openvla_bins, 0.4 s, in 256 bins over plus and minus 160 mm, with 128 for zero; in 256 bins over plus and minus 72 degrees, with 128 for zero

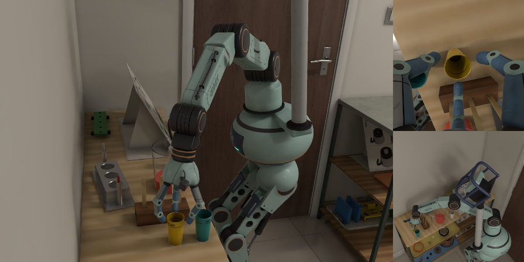R -53 215 1014, -13 97 21, -91 -20 37, 62, tips 0 -39 146, 33 19 146, -34 19 147. Base. Camera 697, 3 -91 -41

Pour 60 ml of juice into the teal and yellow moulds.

129 105 118 128 128 128 112 128 128 128 128 128 128 128 128 128 128 128 128
